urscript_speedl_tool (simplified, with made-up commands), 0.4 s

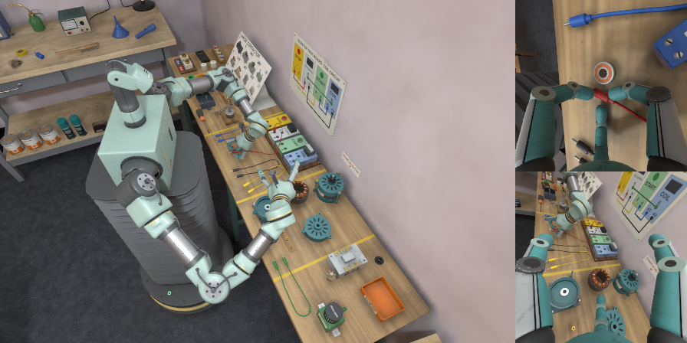R 86 917 708, 9 34 94, 99 11 -13, 142, tips 0 -82 147, 71 41 147, -71 41 147. L -124 1212 1091, -54 84 9, 56 27 79, 25, tips 0 20 132, 18 -10 133, -18 -10 133. Base. Camera 1220, 0 78 62, 100 0 0

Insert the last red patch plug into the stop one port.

right: speedl(in_tool([0.000, 0.000, 0.000, 0.00, 0.00, 0.00]), a=5)
right: rq_move(0)
right: set_thumb([0.000, 0.000, 0.000])
right: set_index([0.000, 0.000, 0.000])
right: set_middle([0.000, 0.000, 0.000])
left: speedl(in_tool([0.008, -0.002, -0.018, -0.05, 0.04, 0.07]), a=5)
left: rq_move(210)
left: set_thumb([0.000, 0.000, 0.000])
left: set_index([0.000, 0.000, 0.000])
left: set_middle([0.000, 0.000, 0.000])
set_base([0.000, 0.000, 0.000])
